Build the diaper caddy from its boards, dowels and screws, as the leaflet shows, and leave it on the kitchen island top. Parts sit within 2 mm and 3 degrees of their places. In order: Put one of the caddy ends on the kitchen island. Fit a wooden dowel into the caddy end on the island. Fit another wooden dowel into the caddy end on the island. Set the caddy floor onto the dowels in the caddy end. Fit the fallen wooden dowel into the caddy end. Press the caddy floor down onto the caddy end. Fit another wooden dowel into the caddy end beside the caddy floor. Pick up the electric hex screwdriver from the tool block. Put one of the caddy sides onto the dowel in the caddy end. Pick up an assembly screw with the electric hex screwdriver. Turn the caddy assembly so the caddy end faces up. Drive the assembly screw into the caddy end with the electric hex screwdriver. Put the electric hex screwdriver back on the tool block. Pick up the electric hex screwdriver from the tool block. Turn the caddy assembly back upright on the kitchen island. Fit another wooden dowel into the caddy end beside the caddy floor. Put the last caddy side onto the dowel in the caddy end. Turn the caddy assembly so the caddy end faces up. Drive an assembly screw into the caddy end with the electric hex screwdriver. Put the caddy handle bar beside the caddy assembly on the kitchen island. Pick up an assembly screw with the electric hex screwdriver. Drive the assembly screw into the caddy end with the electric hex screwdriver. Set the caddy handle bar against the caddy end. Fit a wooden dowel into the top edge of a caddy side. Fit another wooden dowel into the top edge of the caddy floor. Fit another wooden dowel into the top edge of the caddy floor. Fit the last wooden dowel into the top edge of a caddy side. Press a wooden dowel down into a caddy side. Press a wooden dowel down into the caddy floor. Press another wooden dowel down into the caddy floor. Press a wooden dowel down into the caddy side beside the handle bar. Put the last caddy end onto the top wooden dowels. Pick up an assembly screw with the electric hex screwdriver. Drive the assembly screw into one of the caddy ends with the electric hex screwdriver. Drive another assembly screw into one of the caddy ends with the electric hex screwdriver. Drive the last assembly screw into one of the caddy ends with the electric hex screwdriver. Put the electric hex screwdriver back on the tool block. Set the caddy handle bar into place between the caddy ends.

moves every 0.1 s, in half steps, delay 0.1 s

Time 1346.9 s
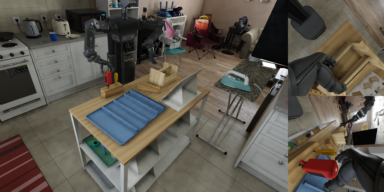C536 R443660545537582456577500564067t513499605i518579606m503579605r489580602l476581589e401588613 L550667642569542441526410466057t513495604i517426606m503426605r490426602l477425591e557598717

hold
hold
Rt500501500i500498500m500497500r500496500l500498501
Rt500507500i500493500m500492500r500490500l501493502
Rt500510500i500489500m500488500r500487500l501489502
Rt500510500i500489500m500488500r500487500l500490501
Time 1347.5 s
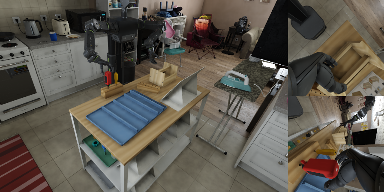C536 R443661545537582456577500564055t513505605i518573606m503572605r489572602l477574591e401588613 L550667642569542441526410466057t513495604i517426606m503426605r490426602l477425591e557598717

Rt500510500i500489500m500488500r500489500l500489500
Rt500510500i500496500m501500500r500495500l500495500
Rt500500499i500495500m500503500r500496500l500495500
Rt500500499i500499499m500498499r500496500l500495500
Rt500503499i500495499m500494499
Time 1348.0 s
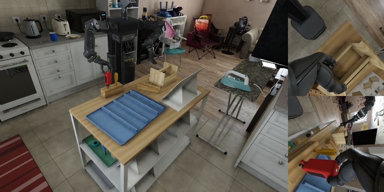C536 R443661545537582456577500564042t513511604i518564606m503567606r489561602l477563592e401588613 L550667642569542441526410466057t513495604i517426606m503426605r490426602l477425591e557598716

Rt501511499i500494499m500493499
Rm500496499
Rt500513498i500494499m500495499r500498500l500498500
Ri500493499m500494499
Rm500493499r500498500l500498500
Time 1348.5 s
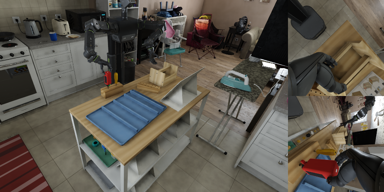C536 R443661545537582456577500564038t513512604i518563605m503565605r489557602l477559591e401588613 L550667642569542441526410466057t513495604i517426606m503426605r490426602l477425591e557598717

hold
hold
R501498506500506500500
R501498506500514500500
R501498506500520500500
R502496504500524500500
